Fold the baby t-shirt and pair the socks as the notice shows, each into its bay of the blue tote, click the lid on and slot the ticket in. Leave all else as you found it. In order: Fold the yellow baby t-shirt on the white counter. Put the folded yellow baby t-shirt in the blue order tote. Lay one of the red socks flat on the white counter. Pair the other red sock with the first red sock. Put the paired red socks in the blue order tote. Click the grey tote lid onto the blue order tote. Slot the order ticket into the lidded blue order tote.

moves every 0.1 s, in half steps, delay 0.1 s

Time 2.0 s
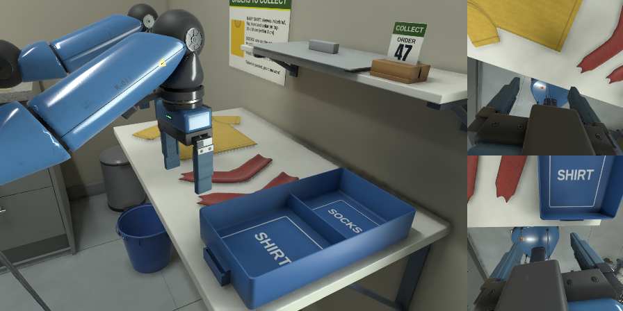C526 R481570373500600500562500421094e427536321 L446570462501600500562499421094e382530418

hold
B501501499
B505505498
B510511496
R500500504 L500502504 B515516494
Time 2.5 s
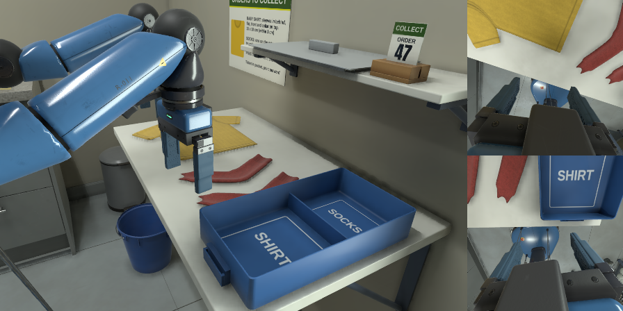C526 R481569374500600500561500421094e427536322 L447569463501600500561500421094e382530419

B519521492
B523525491
B527529489
B530532488
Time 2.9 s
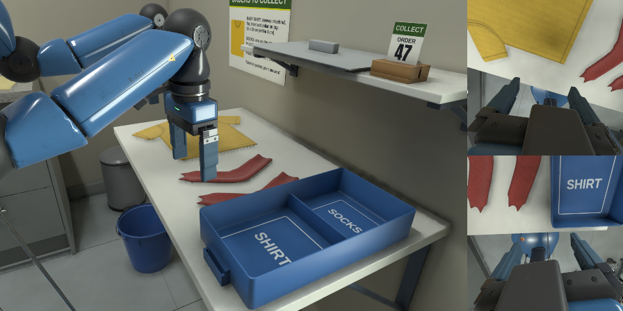C526 R483570385500600500559500419094e427536332 L451570475501600500559499419094e385530431

B532535486
B534538485
B536539485
B537540485
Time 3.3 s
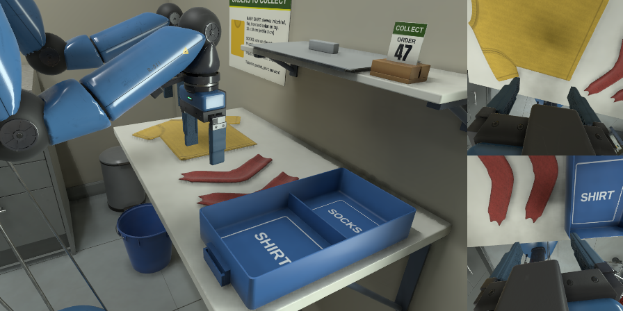C526 R487570401500600500556500417094e428536351 L459569492501600500556500417094e390530451

B537540485
B536539485
B535537485
B533535486
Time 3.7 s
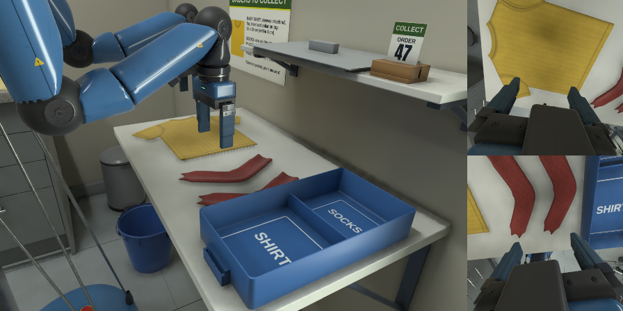C526 R492570420500600500552500414094e431536372 L468570512501600499552499414094e397530474

B531533487
B528530489
B524527490
B520522492
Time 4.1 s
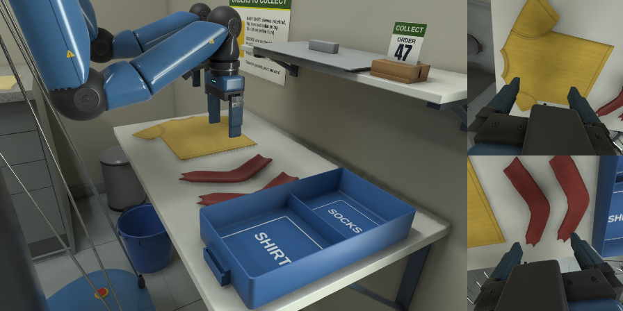C526 R496570435500600500549500413094e434536389 L476570528501600499549499413094e405529492

B515517493
B511512495
B506507497
hold
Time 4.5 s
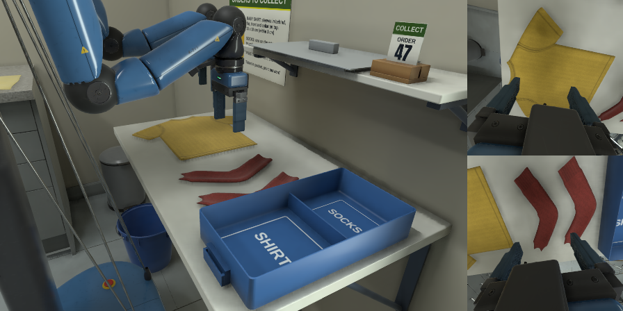C526 R499570442500600500547500412094e436536398 L480570535501600499547499412094e408529502

hold
hold
hold
hold
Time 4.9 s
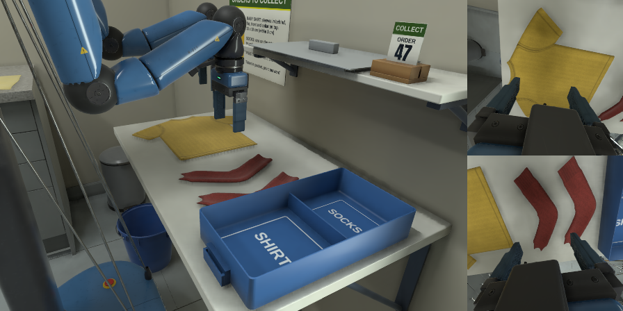C526 R498570441500600500547500412094e436536399 L480569534501600500547499412094e409529503

hold
hold
hold
hold
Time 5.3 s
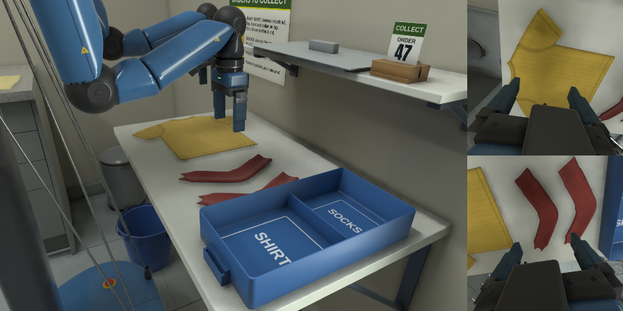C526 R499570442500600500547500412094e436536399 L480570535501600500547499412094e409530503

R500502498 L500502498
R500514500e500514500 L500514500e500514500
R500530500e500532500 L500530500e500532500
R500544500e500542500 L500544502e500542500
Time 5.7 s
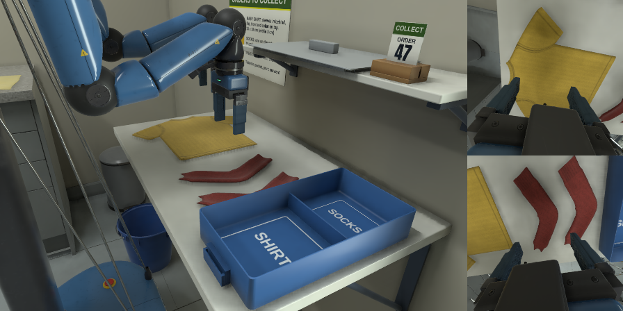C526 R499572441500600500547500412094e436537399 L480572535501600500547499412094e409531503

R500550500e498542498 L500550502e498542500
R500548500e498540498 L500548500e498542498
R498538500e500540500 L500538498e500540500
R498524500e504540502 L498524498e502538502
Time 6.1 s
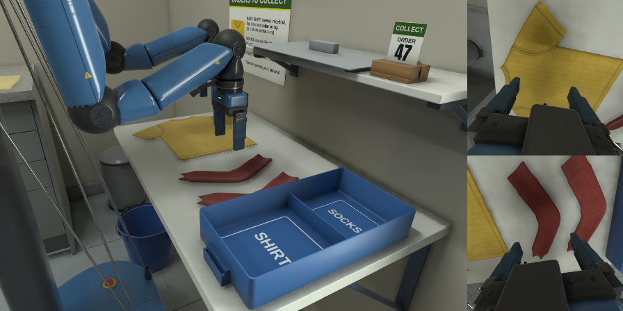C526 R499583441500600500547500412094e435546399 L480583535501600500547499412094e408540503

R500508500
hold
hold
hold
